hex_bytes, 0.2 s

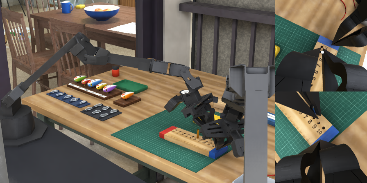R 232 643 1196, -15 89 43, 95 1 30, 0. L 218 612 1250, 40 87 -27, -55 -1 -84, 5. Camera 672, -1 36 93, 100 2 0

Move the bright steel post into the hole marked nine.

800800800800800800FFF7EB804817800800800FFF
